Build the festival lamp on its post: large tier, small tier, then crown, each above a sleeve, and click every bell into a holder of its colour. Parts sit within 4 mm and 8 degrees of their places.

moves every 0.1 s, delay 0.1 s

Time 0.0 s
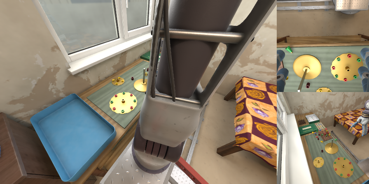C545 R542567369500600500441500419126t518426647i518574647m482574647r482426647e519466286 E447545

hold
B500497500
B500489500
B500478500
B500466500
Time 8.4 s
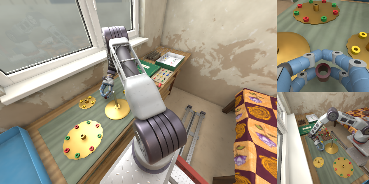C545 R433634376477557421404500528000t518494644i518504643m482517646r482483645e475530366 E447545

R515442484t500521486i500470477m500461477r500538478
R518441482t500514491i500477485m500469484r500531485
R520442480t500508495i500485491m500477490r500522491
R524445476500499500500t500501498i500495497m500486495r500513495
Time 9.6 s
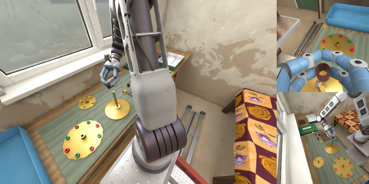C545 R457584352477558422404499528000t518494642i518503642m482517645r482483645e496485335 E447545

Rt500516490i500475483m500465481r500535481
Rt500510494i500483490m500473487r500527487
Rt500504498i500492496m500482493r500518493
Rt500497501i500502502m500492498r500508498
Rt500494502i500507503m500497499r500503499
hold
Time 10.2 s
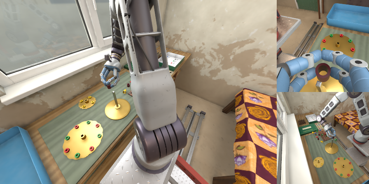C545 R457584352477558422404500527000t518491643i518505643m482518646r482482646e495485335 E447545

Rt500501500i500499500m500491497r500509497
Rt500520490i500474484m500468484r500532484
Rt500533478i500458464m500452466r500548466
Rt500531477i500460462m500449461r500550461
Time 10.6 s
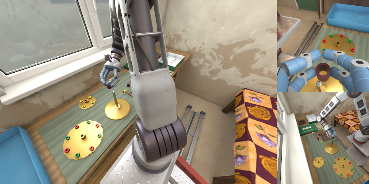C545 R457584352477558422404500527000t518493642i518503642m482517646r482483646e495485335 E447545

Rt500524483i500466472m500456470r500544470
R501502501t500518488i500473481m500463478r500537478
R505508502t500511493i500481488m500470485r500529485
R508514503t500505497i500490494m500479491r500521491
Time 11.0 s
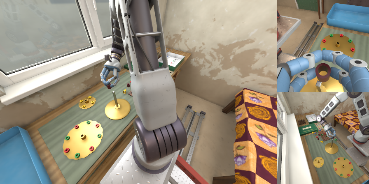C545 R457585352477558422404499527000t518494641i518503642m482517646r482483645e496485336 E447545

R509516503t500499500i500499500m500489496r500511496
R507515502t500494503i500507504m500497500r500503500
R504513501500500499500t500494502m500496499
R501511500t500498501i500503501m500493498r500506498
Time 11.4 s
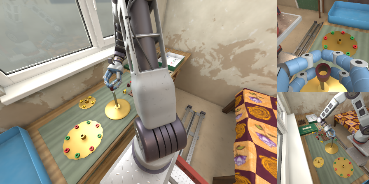C545 R460591353477558421404500528001t518490643i518506644m482519646r482481646e496488340 E447545

R500511500t500517491i500477485m500470485r500530485
R500510500t500532480i500459466m500454468r500547468
R500508500t500532476i500459461m500449460r500551460
R500505500t500524483i500467472m500455469r500545469
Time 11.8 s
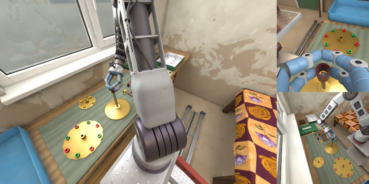C545 R461595353478558421404500528000t518494641i518503641m482517645r482483645e495490342 E447545

Rt500518488i500473481m500462478r500538478
Rt500511493i500481488m500470485r500530485
Rt500505497i500489495m500478491r500522491
Rt500499500i500499500m500488496r500512496
Rt500494502i500507504m500497499r500503499
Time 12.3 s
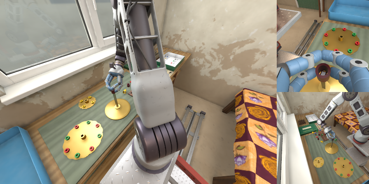C545 R461596353478558421404500528000t518493641i518503642m482517646r482483646e495490342 E447545

R500502500t500495503
R500509501t500496502m500496499
R499519502t500514494i500481489m500474489r500525489
R499531502t500530482i500462470m500456472r500544472
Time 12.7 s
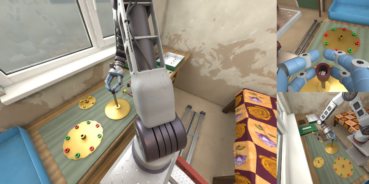C545 R461599353478558421404500528006t518487644i518509645m482519646r482481646e494492344 E447545

R500540501t500535474i500456458m500448459r500552459
R500545500t500527481i500465470m500455467r500547467
R500545500t500520487i500471479m500461476r500540476
R500543501t500514491i500479486m500469483r500533483
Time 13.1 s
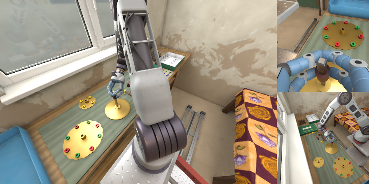C545 R460615353478557421404500528000t518494641i518503641m482516645r482482646e491502354 E447545

R500540501t500507496i500487493m500477490r500524490
R500534500t500501499i500496499m500486495r500515495
R500527500t500494502i500506504m500496499r500505499
R500519500t500494502i500507504m500497499r500504499
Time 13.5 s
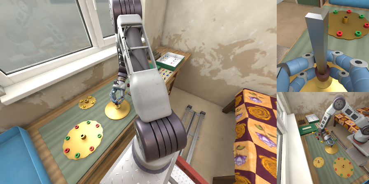C545 R460630354478557421404500528000t518492642i518504642m482517646r482482646e488512361 E447545

R500512500
Rt500513494i500482489m500475489r500526488
R500502500t500529482i500462469m500456472r500544471
Rt500535475i500456457m500448459r500552459
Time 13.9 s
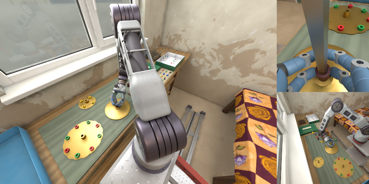C545 R460635354478558421404500528000t518492642i518503642m482518646r482482646e488514362 E447545

Rt500527482i500465470m500454467r500546467
Rt500520488i500472479m500461476r500540476
Rt500514492i500479486m500468483r500532483
Rt500507496i500487493m500477489r500524489
Rt500501500i500496499m500486495r500514495
Rt500494503i500506504m500496499r500504499
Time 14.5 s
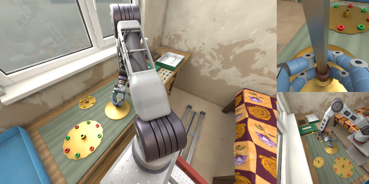C545 R460635354478558421404500528000t518493642i518504642m482517646r482483646e488514362 E447545

Rt500494502i500507503m500496499r500503499
Ri500506503m500496499
R500499501t500493501i500509502m500500499r500501499
Rt500486502i500516502m500505500r500495500
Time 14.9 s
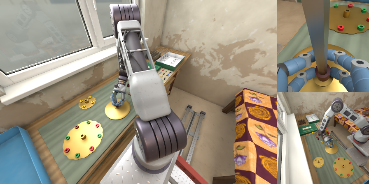C545 R460635354478558421404500528007t518487644i518510645m482518646r482481646e488514362 E447545

R499499501t500483502i500520501m500509500r500492500
Rr500492501
Rt500494500i500509500
Rt500499500i500503500r500498500
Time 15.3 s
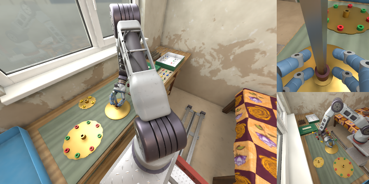C545 R460634354478558421404500528042t518470646i518528647m482526646r482474647e488514362 E447545

Rt500501501i500499500
Ri500499500
R501499502t500501500
R503495507500501500500t500501500i500499500
R506490514502504500500t500498500i500502500m500503500r500496500
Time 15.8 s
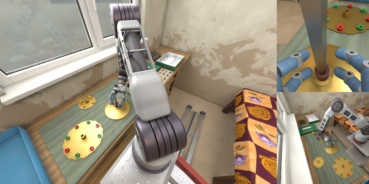C545 R460634355478558421404500528042t518471646i518529647m482528646r482473646e488514362 E447545

R514486519506515498500t500494500i500506500m500506500r500493500
R521485520510526495500t500495500i500505500m500506500
R526485519512534492500
R527488516513537490500
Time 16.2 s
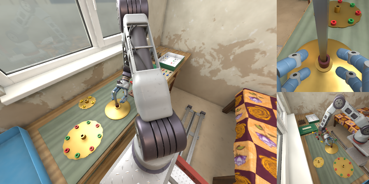C545 R466629363462566435414500551051t518466646i518533647m482533646r482467646e501503357 E447545

R528490513512538488500
R526491511510538486500
R524492509508538485500
R523493507506537484500
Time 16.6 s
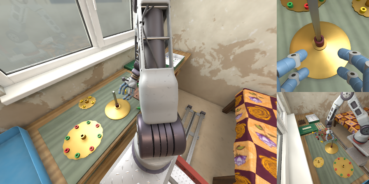C545 R476625369449582472453501588052t518466646i518534647m482534646r482466646e512488343 E447545

R522494505504537484500
R521495504502538483500
R520498500500538483500
R519500498498536484500
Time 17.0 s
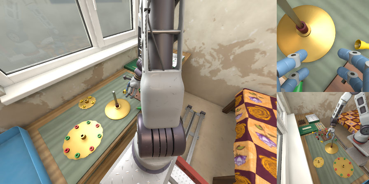C545 R486623372462593501505501600052t518466646i518534647m482534646r482466646e512479330 E447545

R515502495497531487500
R512503495496526489500
R510504493495524490500
R509504493495523491500
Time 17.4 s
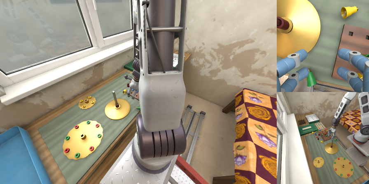C545 R493624370482598508545501589052t518466646i518534647m482534646r482466646e509477326 E447545

R507505491494523492500
R507506490493524492500
R508507488491527492500
R509509485489532491500
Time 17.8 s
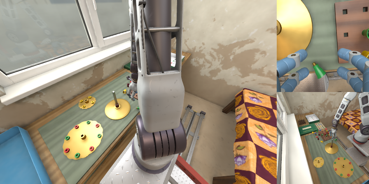C545 R496626367495600503572501569052t518466646i518534647m482534646r482466646e507478327 E447545

R509511483486536492500
R509512481485538493500
R509513480485538495500
R508514479485536497500
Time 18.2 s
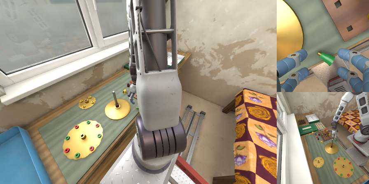C545 R500630360502599487595502532052t518466646i518534647m482534646r482466646e506481332 E447545

R507513482487529499500
R505510486491521500500
R503506491495512501500
hold
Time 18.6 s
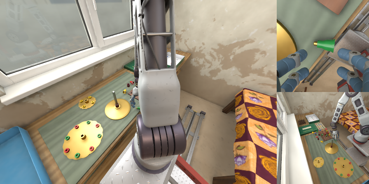C545 R503636352495595469599501488052t518466646i518534647m482534646r482466646e509487341 E447545

R501500499499501500500
R500500500
hold
hold
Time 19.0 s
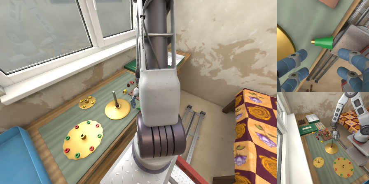C545 R503636351494595468599501486052t518466646i518534647m482534646r482466646e510487342 E447545

R499504501
R499509502
R499516501
R500520500t500501500i500498500m500499500r500501500
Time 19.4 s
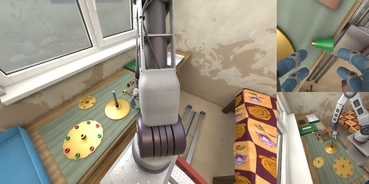C545 R503638352494595468599501486052t518466646i518534647m482534646r482466646e509489345 E447545

R500518499t500505500i500494500m500495500r500505500
R500512499t500508500i500491500m500492500r500508500
Rt500511500i500489500m500489500r500511500
R500502500t500510500i500498500m500490500r500510500
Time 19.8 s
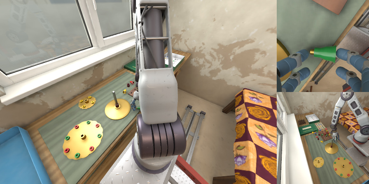C545 R503645351494594468599501486042t518471647i518529647m482529646r482471646e508493349 E447545

Rt500505498i500491497m500494498r500506498
Rt500510496i500481494m500489496r500511496
Rt500508497i500482495m500492497r500508497
Rt500513497i500481495m500491497r500509497
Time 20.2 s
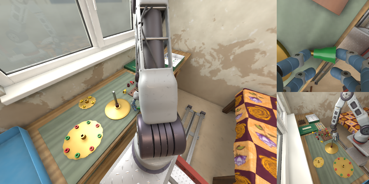C545 R503645351494595468599502486039t518472646i518528646m482518644r482482644e509493349 E447545

Rm500495499r500505499
hold
Rm500499500r500501500
Rt500507499i500489498m500507502r500493502
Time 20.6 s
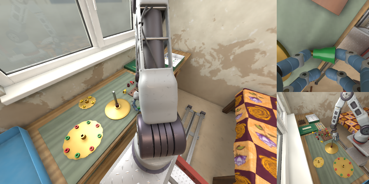C545 R503645351494595468599502486038t518473646i518527646m482511642r482488642e509493349 E447545

hold
R501501500
R502500501
hold
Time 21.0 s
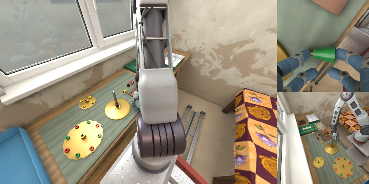C545 R503644352494595468599502486039t518472647i518527647m482518644r482482644e509493349 E447545

hold
Rt500506498i500490497m500499500r500501500
Rt500507498i500488497m500497500r500503500
Rt500510498i500485497m500494499r500506499
Rt500510497i500484495m500494498r500506498
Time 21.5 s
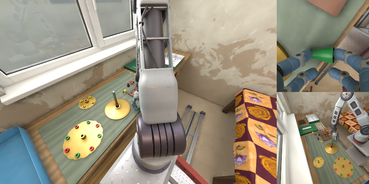C545 R503644352494595468599502486034t518475646i518525646m482516644r482484644e509493349 E447545

R500499500t500511497i500482495m500494498r500506498
R500493500t500512496i500481494m500495498r500505498
R498485501499499499500t500513496i500480493m500495498r500505498
R489477508500497499500
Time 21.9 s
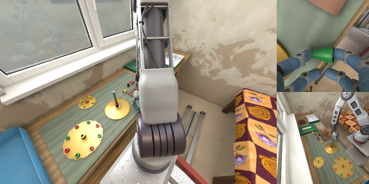C545 R503641352494594468599501486033t518475646i518524646m482509642r482490642e509491347 E447545

R477474519500494500500t500515495i500478492m500496498r500504498
R466479529500491500500t500516495i500477492m500496499r500504499
R458487535499488499500t500517494i500475491m500495498r500504498
R453494538499487499500
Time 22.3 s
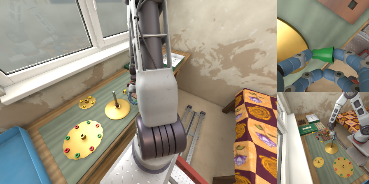C545 R490633362499595467600500498033t518475646i518524646m482506641r482493641e501489342 E447545

R453497539500486500500
R453498540500486500500
R454499540500486500500
R453502539500486500500
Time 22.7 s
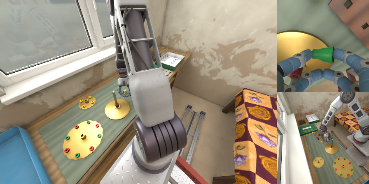C545 R471632378507594467598499518033t518475646i518524646m482506641r482493641e488496347 E447545

R454505538500487500500
R457509536500489500500
R463513531501491500500
R476516521501493500500
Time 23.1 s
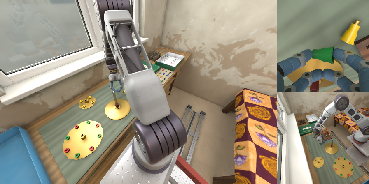C545 R454635392513594469594499534033t518475646i518524646m482506641r482493641e477509353 E447545

R488517510501496500500
R497515503
R499511501
R500506500
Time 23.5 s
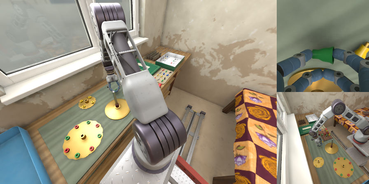C545 R450641395514594470593498537033t518475646i518524646m482506641r482493641e473514356 E447545

hold
hold
hold
R501501500
R501504500
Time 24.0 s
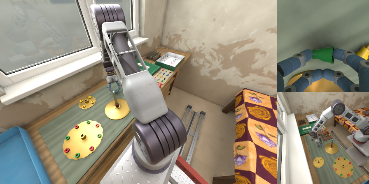C545 R450642395514594470593498537033t518475646i518524646m482506641r482493641e473514356 E447545

R501506500
R500506500500500501500
R500506501
R500506500
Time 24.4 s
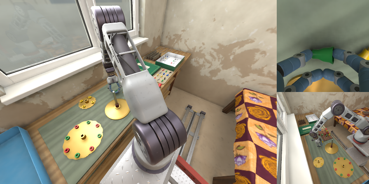C545 R451644395513595470593499537033t518475646i518524646m482506641r482493641e473516357 E447545

R500505500
R500500499
hold
hold
